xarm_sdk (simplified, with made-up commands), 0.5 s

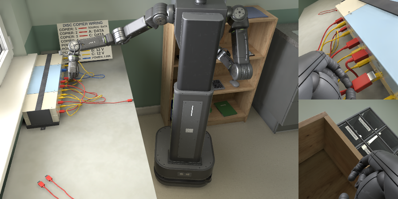R 335 -105 937, 83 27 -49, 37 40 84, 13, tips 14 21 90, 14 57 91, 6 37 62, -9 34 55, -18 32 51. L -73 756 872, -8 25 -97, 95 32 1, 0, tips 14 -30 91, 16 -43 92, 6 -38 53, -9 -36 46, -18 -36 42. Base. Camera -1401 184 1783, 79 5 -62, 7 -100 1
right.set_servo_cartesian([334.8, -104.9, 936.7, 120.3, 13.5, 115.9])
right.set_gripper_position(139)
right.move_thumb(14.4, 21.4, 90.4)
right.move_index(14.2, 57.2, 91.5)
right.move_middle(5.6, 37.0, 62.2)
right.move_ring(-8.7, 33.8, 55.2)
right.move_little(-18.2, 32.4, 50.5)
left.set_servo_cartesian([-73.1, 755.8, 871.6, 179.6, -15.0, 108.9])
left.set_gripper_position(0)
left.move_thumb(14.5, -30.2, 90.9)
left.move_index(15.9, -42.8, 92.1)
left.move_middle(5.7, -37.9, 52.8)
left.move_ring(-8.9, -36.0, 46.4)
left.move_little(-18.5, -35.7, 42.3)
base.move(0.0, 0.0, 0.0)

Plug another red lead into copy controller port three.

right.set_servo_cartesian([334.6, -104.6, 936.7, 120.3, 13.4, 115.9])
right.set_gripper_position(141)
right.move_index(14.1, 57.2, 91.5)
right.move_middle(5.6, 37.1, 62.3)
right.move_ring(-8.8, 33.8, 54.9)
right.move_little(-18.0, 32.4, 50.6)
left.set_servo_cartesian([-75.4, 764.2, 872.0, 179.6, -15.0, 108.9])
left.move_thumb(15.6, -39.7, 85.7)
left.move_index(18.0, -33.7, 85.8)
left.move_ring(-9.1, -36.2, 46.2)
left.move_little(-18.1, -35.7, 42.2)
base.move(0.1, 0.0, 0.0)
